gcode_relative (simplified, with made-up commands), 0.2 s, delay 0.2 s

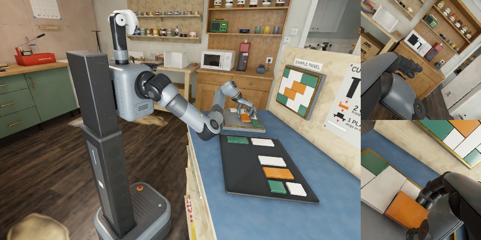R 599 -441 43, 6 -10 -99, 55 -83 12, 46, tips 16 13 124, 26 75 125, 6 75 125, -13 42 57. L 493 277 251, 67 -73 -15, -74 -67 -7, 96, tips 17 13 122, 29 -106 123, 6 -107 125, -18 -107 121. Base. Camera -432 -787 509, 68 58 -45, 66 -75 2

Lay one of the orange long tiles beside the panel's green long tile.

T1 G91 G1 X0.0 Y0.0 Z0.0 A0.0 B0.0 C0.0 S32.4
T1 M100 (thumb) -0.6 -10.8 1.0
T1 M100 (index) 0.0 5.0 0.5
T1 M100 (middle) 0.0 5.8 1.5
